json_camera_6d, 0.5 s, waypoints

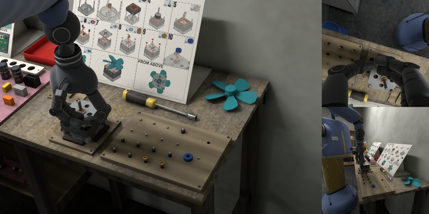R -188 41 1113, 7 79 61, -96 -11 25, 0, tips 0 -13 159, 15 6 157, -15 14 161. Camera 766, -7 -78 -62
{"arm": {"position": [-0.188, 0.041, 1.113], "rotation": [-0.265, 0.605, -0.751, -0.962, -0.110, 0.250], "gripper": 0.000, "thumb": [0.000, -0.013, 0.159], "index": [0.015, 0.006, 0.157], "middle": [-0.015, 0.014, 0.161]}}

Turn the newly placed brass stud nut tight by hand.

{"arm": {"position": [-0.182, 0.039, 1.114], "rotation": [0.637, 0.441, -0.633, -0.768, 0.434, -0.471], "gripper": 0.009, "thumb": [0.000, -0.017, 0.159], "index": [0.015, 0.014, 0.159], "middle": [-0.015, 0.016, 0.161]}}
